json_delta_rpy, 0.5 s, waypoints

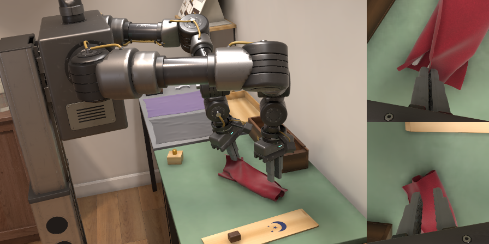R 520 -240 77, 0 0 -100, -96 -29 0, 18. L 468 -59 66, 28 13 -95, -85 -43 -31, 2. Base. Camera 41 -1227 749, 20 89 -40, 96 -27 -10

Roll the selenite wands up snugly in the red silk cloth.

{"right": {"position": {"x": 47.1, "y": 20.1, "z": -50.0}, "rotation": {"roll": 0.0, "pitch": 0.4, "yaw": 17.0}}, "left": {"position": {"x": 1.0, "y": 0.0, "z": -0.3}, "rotation": {"roll": 0.6, "pitch": 0.2, "yaw": 0.0}, "grip": 0.00}, "base": {"forward": 0.0, "left": 0.0, "turn_left": -0.1}}
